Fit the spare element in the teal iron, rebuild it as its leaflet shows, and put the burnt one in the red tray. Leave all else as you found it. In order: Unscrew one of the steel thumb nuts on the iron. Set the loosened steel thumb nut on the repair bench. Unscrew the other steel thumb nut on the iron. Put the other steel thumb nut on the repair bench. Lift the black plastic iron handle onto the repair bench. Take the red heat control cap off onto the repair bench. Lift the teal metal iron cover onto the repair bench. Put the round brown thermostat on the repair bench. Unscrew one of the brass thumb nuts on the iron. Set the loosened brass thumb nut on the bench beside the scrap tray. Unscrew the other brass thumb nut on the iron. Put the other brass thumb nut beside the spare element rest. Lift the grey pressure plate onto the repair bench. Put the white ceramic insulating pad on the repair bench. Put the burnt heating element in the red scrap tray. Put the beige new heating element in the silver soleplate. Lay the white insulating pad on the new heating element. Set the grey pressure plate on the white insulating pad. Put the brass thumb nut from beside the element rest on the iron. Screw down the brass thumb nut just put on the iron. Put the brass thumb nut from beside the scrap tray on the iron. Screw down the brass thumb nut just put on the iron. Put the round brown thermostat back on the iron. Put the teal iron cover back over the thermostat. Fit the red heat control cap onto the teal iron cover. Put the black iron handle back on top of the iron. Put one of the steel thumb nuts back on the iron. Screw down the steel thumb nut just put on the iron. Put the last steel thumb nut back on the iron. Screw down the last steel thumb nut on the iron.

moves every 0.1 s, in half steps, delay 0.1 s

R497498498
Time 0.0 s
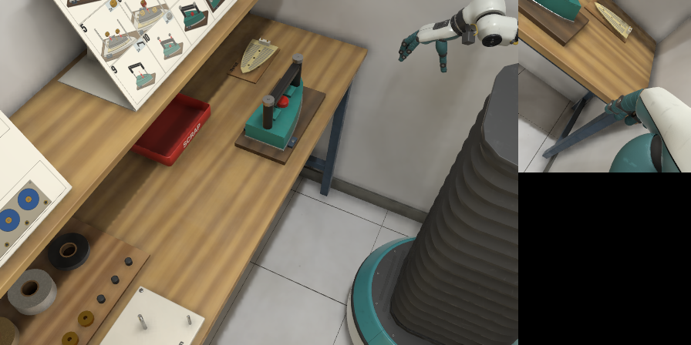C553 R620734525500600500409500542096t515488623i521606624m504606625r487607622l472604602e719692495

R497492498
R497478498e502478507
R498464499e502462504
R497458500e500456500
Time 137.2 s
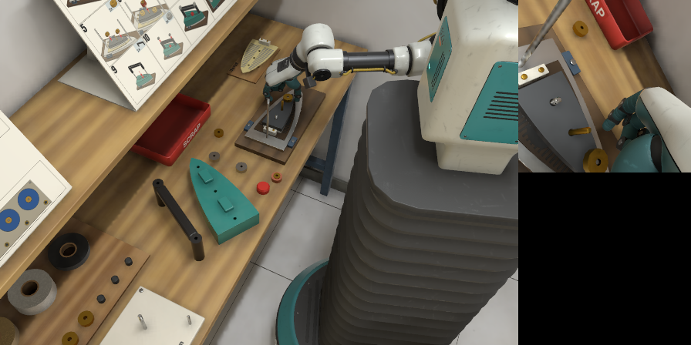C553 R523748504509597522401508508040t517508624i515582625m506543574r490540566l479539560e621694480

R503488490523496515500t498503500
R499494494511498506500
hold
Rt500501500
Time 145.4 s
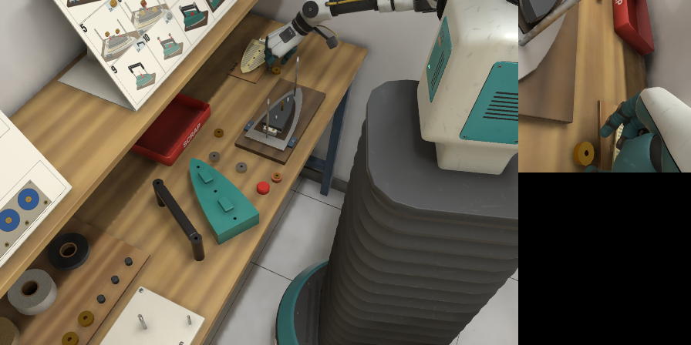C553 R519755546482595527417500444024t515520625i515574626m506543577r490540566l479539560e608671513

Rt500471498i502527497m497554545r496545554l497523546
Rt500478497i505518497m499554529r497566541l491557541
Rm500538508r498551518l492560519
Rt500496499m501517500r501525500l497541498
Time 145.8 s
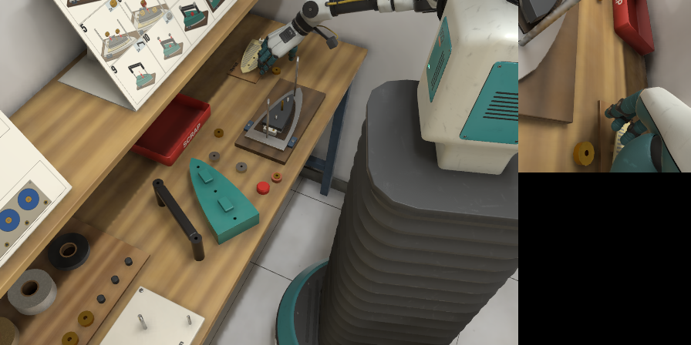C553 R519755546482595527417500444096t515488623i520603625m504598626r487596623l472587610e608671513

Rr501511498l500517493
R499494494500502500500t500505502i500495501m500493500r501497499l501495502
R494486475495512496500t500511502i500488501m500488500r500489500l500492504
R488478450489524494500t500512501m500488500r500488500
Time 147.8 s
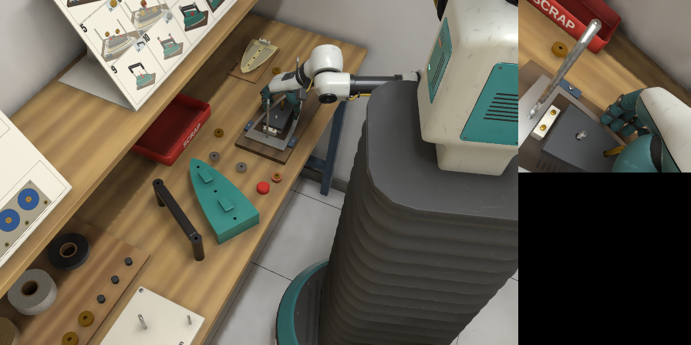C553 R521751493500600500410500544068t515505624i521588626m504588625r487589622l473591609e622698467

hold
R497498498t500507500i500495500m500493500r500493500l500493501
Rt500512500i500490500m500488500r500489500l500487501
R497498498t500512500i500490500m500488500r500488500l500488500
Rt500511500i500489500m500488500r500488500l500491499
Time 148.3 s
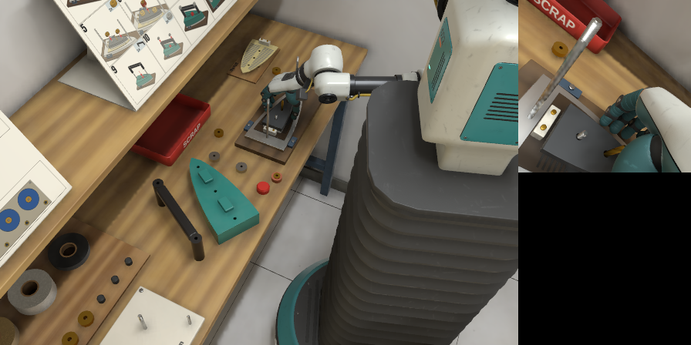C553 R521751493500600500410500543052t515513624i521581626m504580625r488581622l473581610e622698467

Rt500501500i500496500m500498500r500495500l500497500
Rt501506499i500496499m500499499r500497500l500498500
Rt501516497i500492498m500497498
Rt502523495i500489498m500495498
Rm500494499r500496499
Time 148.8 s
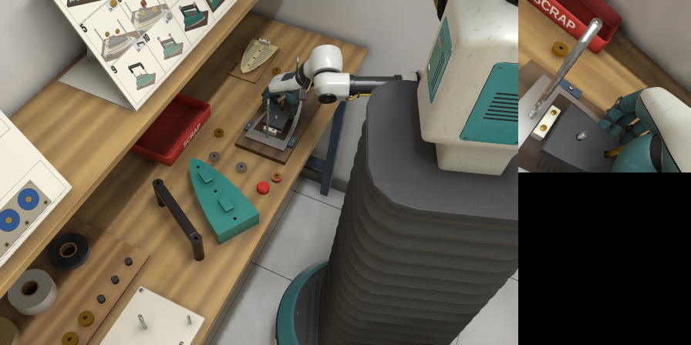C553 R521751493500600500410500543045t515517624i521578625m504577625r487574622l473575609e622698467

R497494498t502523496i500486498m500492499r500495499l500498500
R497490498
R497482498l500498500
R497474498t502523495i499486498
R498468496
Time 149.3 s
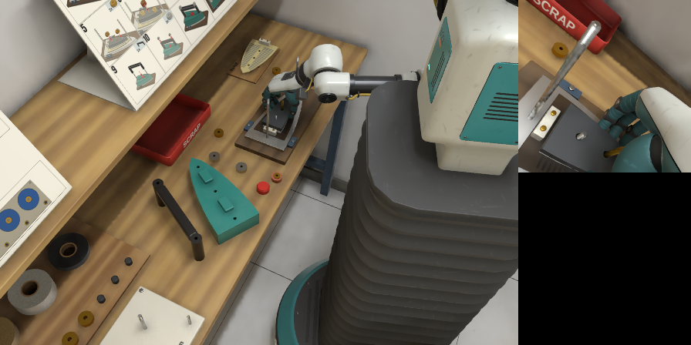C553 R521750493500600500410500543045t515517625i521578625m504576626r487572622l473573609e622698468

R500462497
R500462497
R498462499
R498466499
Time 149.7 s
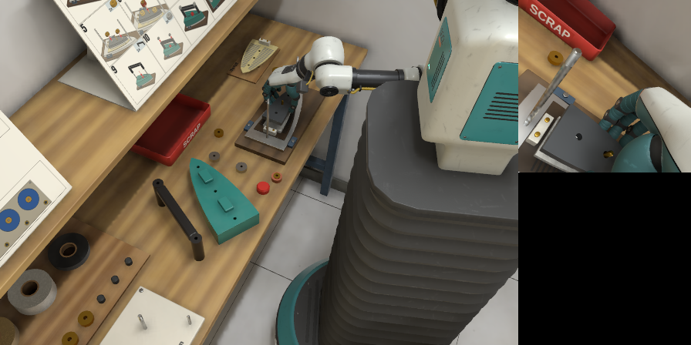C553 R521744493500600500410500543045t515517625i521578626m504576626r487572622l473573609e622697470

R497466498
R498472496t500523495m501493498
hold
hold
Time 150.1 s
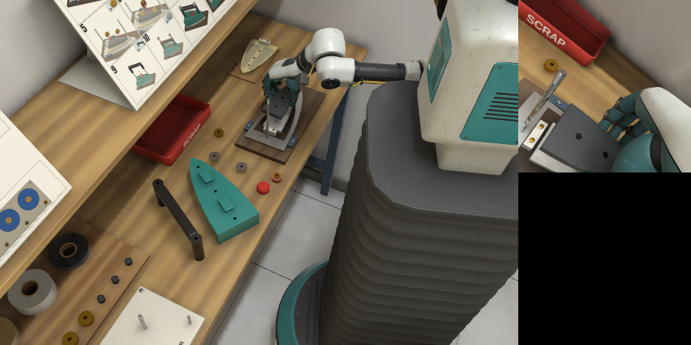C553 R521738492500600500410500543045t516517625i521578626m504575626r487572622l473573609e622697472

hold
hold
R498494499
R486492505500498500500
R463488515498492499500
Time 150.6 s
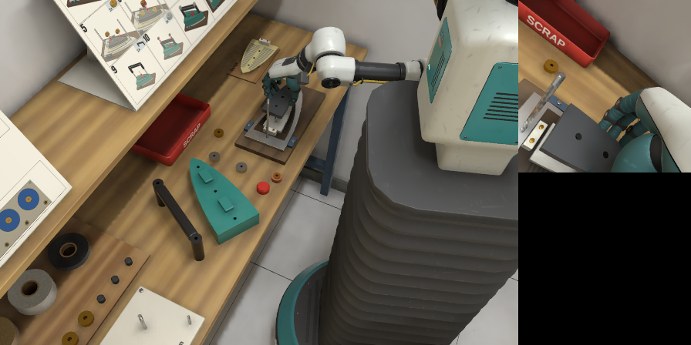C553 R521738493500600500410500543045t516517625i521578626m504575626r487572622l473573609e622697473

R442496526497484498500
R426512534498480499500t499523495
R422530536498476499500
R422538536499476502500
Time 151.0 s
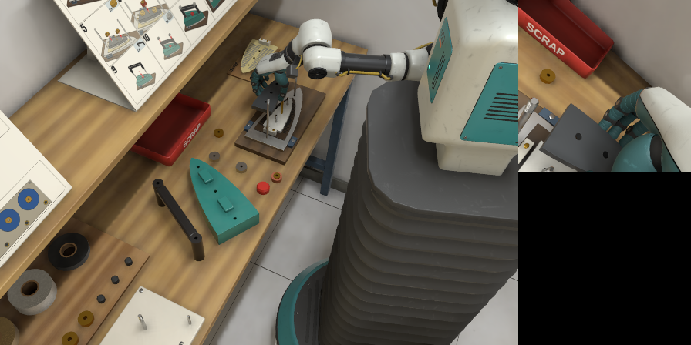C553 R509740498501600498406502533045t515517625i521578626m504575626r487572622l473573609e609697479

R425542536500476503500
R427544537502476501500
R433544532502476501500
R446544524502476501500
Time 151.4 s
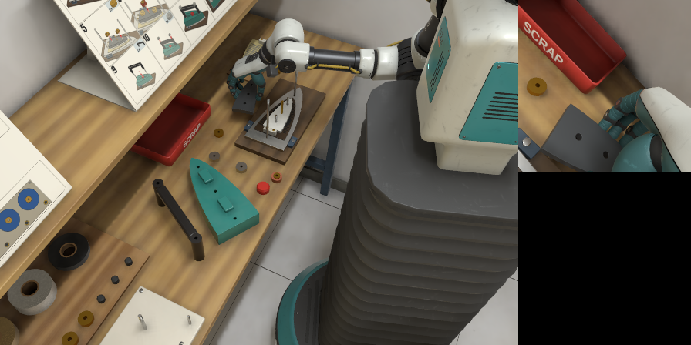C553 R496749505502600498402502519045t515517625i521578626m504575626r487572622l473573609e597698481

R466542515499482502500
R485538506
R498526499
hold
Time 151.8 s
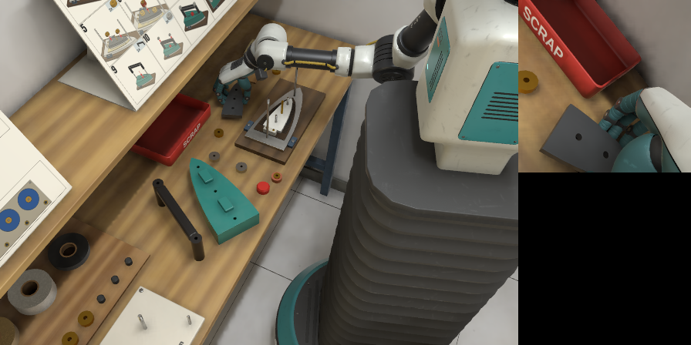C553 R488759509502600498400502507045t515517625i521578626m504575626r487572622l473573609e585697480

hold
hold
hold
R501498498t499518497i500490499m500494499r501497499
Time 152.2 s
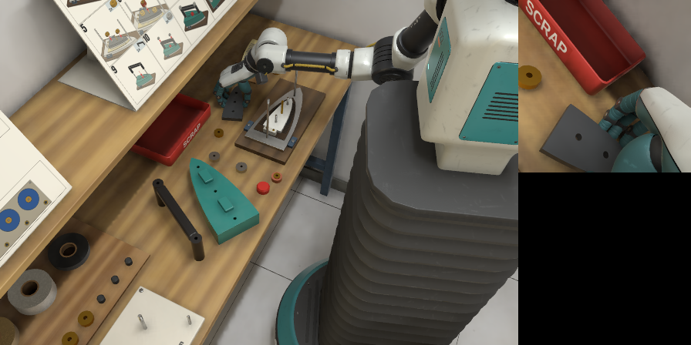C553 R488760509501600498400501507045t515517625i521578626m504575626r487572622l473573609e585697480

Rt500506500i500497500m500498500r500499500
Rt500499500i500501500m500501500r500501500l500501500
Rt500497500i500503500m500503500r500504500l500504500
Rt500496500i500505500m500505500r500505500l500506500
Rt500491499i500509499m500510499r500513500l500514500
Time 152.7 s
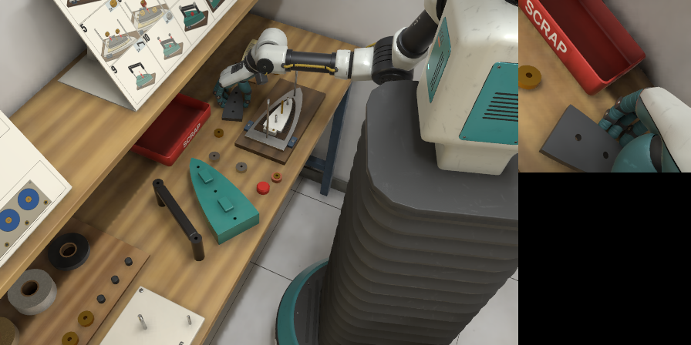C553 R488760509501600498400501507050t515514625i521580626m504578626r487575622l473575609e585697480

Rt500494500i500505500m500507500
Rr500507500
R501494498i500499500
R501478498503502500500t500501500
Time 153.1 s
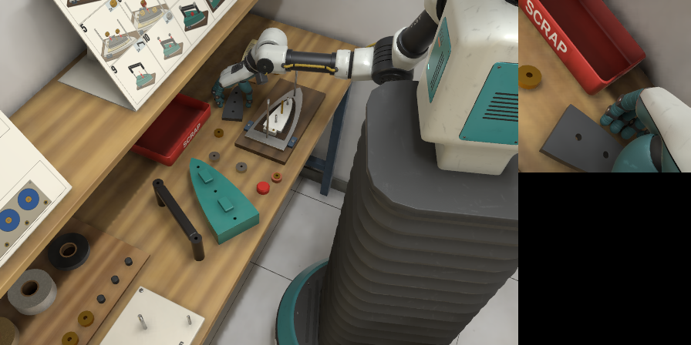C553 R488760509501600498400501507064t515507625i521586626m504586626r487586622l472588609e585697480

R506458495501504498500
R523448480500514497500
R545448461498524496500
R565450444499532494500
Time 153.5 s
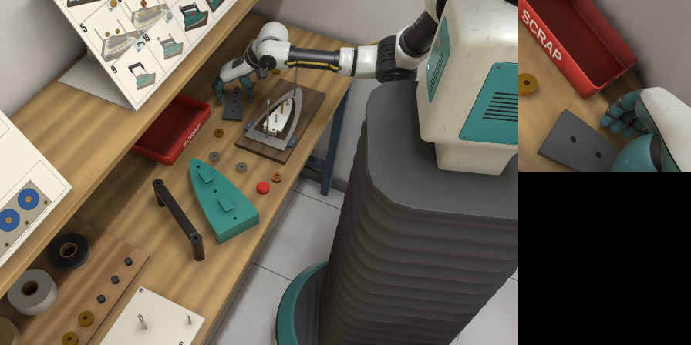C553 R491753507502600498401503513063t515508625i521585625m504585626r487586622l472588609e592698480

R577448435500534493500
R586456437500532493500
R591470443501530496500
R591502466503522502500
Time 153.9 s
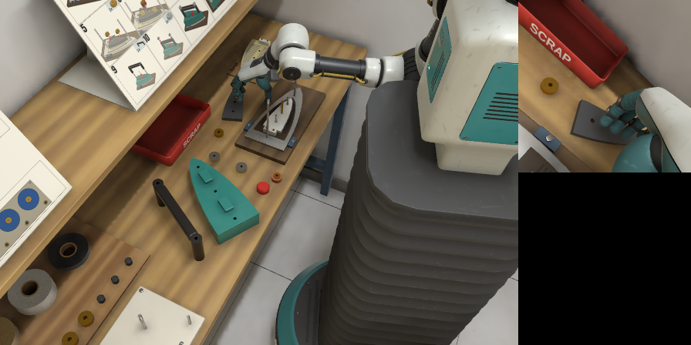C553 R507744495505600497406506535063t515508625i521585625m504585626r487586622l472588609e608701471

R581532489506514509500
R556546500504508508500
R526542499502504504500
R504526498
